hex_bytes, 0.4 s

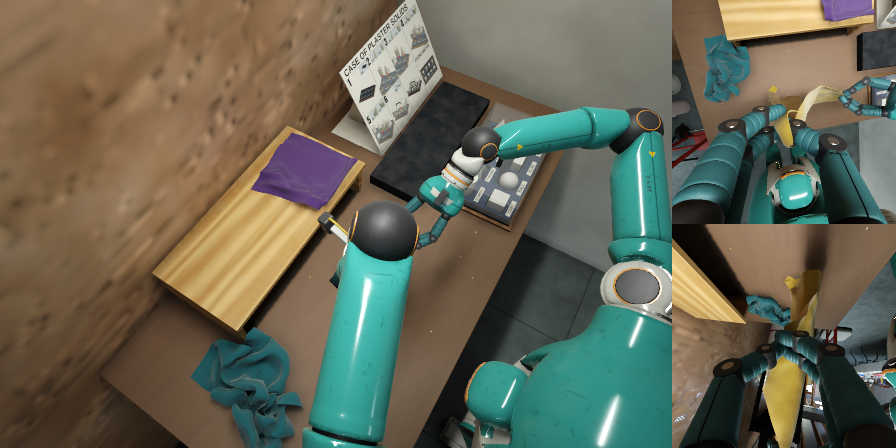R 122 832 455, -55 68 -48, 78 21 -59, 0, tips 0 -4 142, 12 -2 144, -12 6 147. L 10 651 296, -11 96 24, 70 -9 70, 0, tips 0 -1 143, 12 -6 147, -12 -1 147. Base. Camera 1121, -3 86 51, 100 4 0

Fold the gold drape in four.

7C478B6DF84D92D7C3FFF8008008008008008008008008008107B87FB8278354D4FFF800800800800800800800800800800800800
